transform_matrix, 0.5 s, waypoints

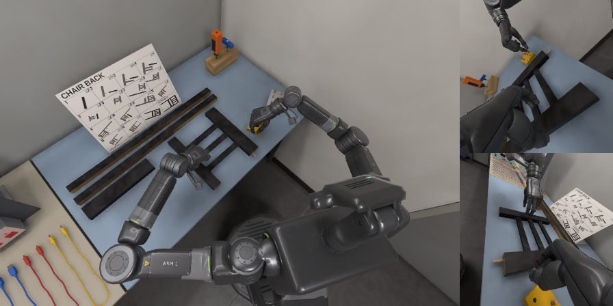R 532 1 85, -11 9 -99, 16 98 8, 0, tips 15 38 124, 16 57 125, 7 44 68, -10 41 61, -21 40 55. L 448 285 62, 15 8 -98, -50 87 0, 61, tips 15 -9 125, 24 -85 125, 6 -85 125, -10 -40 66, -22 -39 60. Base. Camera 86 305 930, 39 -17 -90, -26 -96 7
right matrix: -0.982 0.156 -0.110 0.532 0.146 0.985 0.093 0.001 0.123 0.075 -0.990 0.085; gripper: 0.000; thumb: 0.015 0.038 0.124; index: 0.016 0.057 0.125; middle: 0.007 0.044 0.068; ring: -0.010 0.041 0.061; little: -0.021 0.040 0.055
left matrix: -0.855 -0.496 0.152 0.448 -0.489 0.869 0.084 0.285 -0.173 -0.002 -0.985 0.062; gripper: 0.061; thumb: 0.015 -0.009 0.125; index: 0.024 -0.085 0.125; middle: 0.006 -0.085 0.125; ring: -0.010 -0.040 0.066; little: -0.022 -0.039 0.060
base: 0.000 0.000 0.000

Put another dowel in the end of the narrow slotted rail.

right matrix: -0.919 -0.122 0.376 0.435 -0.047 0.978 0.201 0.083 -0.392 0.167 -0.905 0.069; thumb: 0.015 0.042 0.123; index: 0.016 0.053 0.124; middle: 0.007 0.043 0.068
left matrix: -0.855 -0.496 0.151 0.448 -0.489 0.868 0.084 0.285 -0.173 -0.002 -0.985 0.062; gripper: 0.060; ring: -0.010 -0.040 0.067; little: -0.021 -0.039 0.060
